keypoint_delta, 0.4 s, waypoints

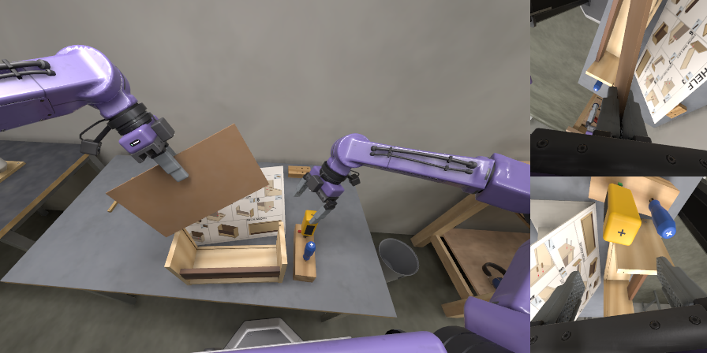R 124 485 319, -39 91 -15, 36 0 -93, 94. L -191 309 292, 40 91 -13, -23 23 95, 7. Base. Camera 761, 0 74 67, 100 0 0

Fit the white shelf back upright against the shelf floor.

R500500500499500500499500500 L595549482424517502414525513 B500500500
